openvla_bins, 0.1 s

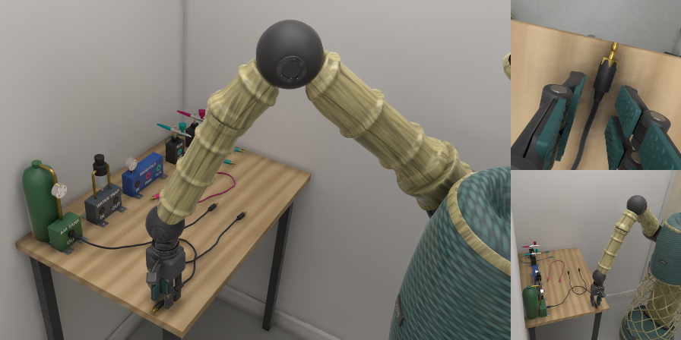R -221 307 1251, -9 82 56, -84 -37 40, 30. Base. Camera 1856, 9 -82 -57

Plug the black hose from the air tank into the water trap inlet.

127 130 130 128 128 128 69 128 128 128
